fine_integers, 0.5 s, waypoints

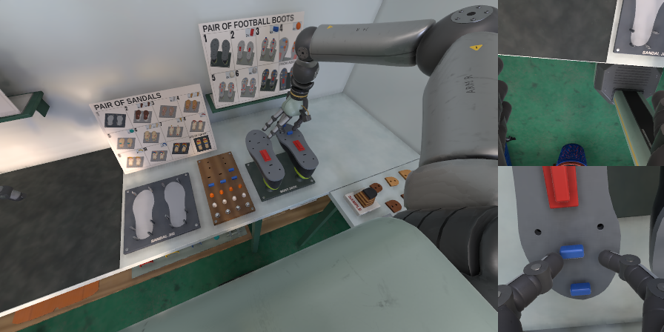R 590 -380 160, 1 3 -100, 1 100 3, 31, tips 0 -25 145, 23 100 132, 0 23 147, -23 100 132. L 453 424 333, 0 0 -100, 0 -100 0, 126, tips 0 76 145, 23 -74 147, 0 -74 147, -23 -74 147. Base. Head -21 53. Camera 124 -27 661, 56 -22 -80, -36 -93 0
58957,-37953,15976,114,31321,522,3099,0,-2522,14461,2303,9956,13176,0,2347,14652,-2303,9957,13175,45295,42362,33305,31414,-15,-32,12610,0,7574,14486,2303,-7410,14652,0,-7410,14652,-2303,-7410,14652,0,0,0,-3673,9258

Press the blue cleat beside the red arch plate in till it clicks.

58952,-36177,15301,107,31335,501,3099,0,-2578,14452,2303,10366,12796,0,2301,14654,-2303,10367,12796,45321,42431,33270,31416,-13,-47,12610,0,7574,14486,2303,-7410,14652,0,-7410,14652,-2303,-7410,14652,22,3,3,-3669,9257
